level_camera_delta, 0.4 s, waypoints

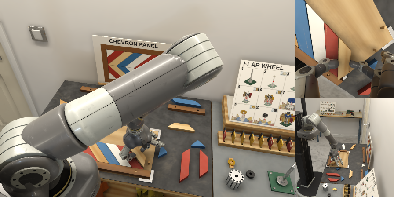R -17 903 607, 6 100 4, 82 -8 57, 27, tips 0 -28 158, 30 111 168, 0 22 161, -30 112 168. Base. Camera 1794, 2 69 73, 100 -3 0

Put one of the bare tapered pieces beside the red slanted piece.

R499507498500500500485t500501499i500501499m500496499r500505496 B500500500
